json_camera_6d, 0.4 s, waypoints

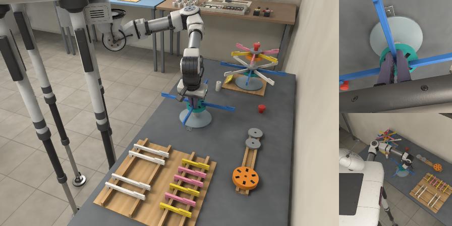R 103 -36 1078, 12 59 80, -92 -23 31, 7. Base. Camera 1538, -1 -79 -61
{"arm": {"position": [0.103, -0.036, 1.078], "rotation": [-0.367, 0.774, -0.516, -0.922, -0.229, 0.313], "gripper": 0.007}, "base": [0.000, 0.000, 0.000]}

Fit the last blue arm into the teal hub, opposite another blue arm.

{"arm": {"position": [0.103, -0.026, 1.084], "rotation": [-0.359, 0.796, -0.488, -0.923, -0.227, 0.310], "gripper": 0.000}, "base": [0.000, 0.000, 0.000]}
